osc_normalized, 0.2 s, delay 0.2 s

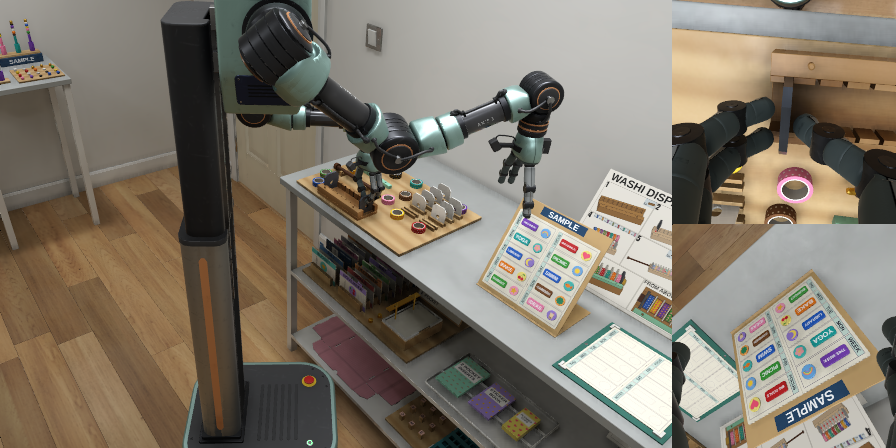R 594 -113 306, 0 0 -100, 0 100 0, 126, tips 0 -75 146, 12 74 147, -12 74 147. L 310 262 78, 2 -5 -100, -59 81 -5, 13, tips 0 15 145, 12 -14 147, -12 -15 146. Base. Camera 115 -1217 943, 6 84 -55, 100 -5 4

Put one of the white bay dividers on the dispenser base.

[0.000, 0.000, 0.000, 0.000, 0.000, 0.000, -1.00, 0.000, 0.000, 0.000, 0.000, 0.000, 0.000, 0.000, 0.000, 0.000, 0.131, 0.017, 0.039, 0.001, 0.007, 0.302, 0.75, 0.000, 0.000, 0.000, 0.000, 0.000, 0.000, 0.000, 0.000, 0.000, 0.000, 0.000, 0.000]
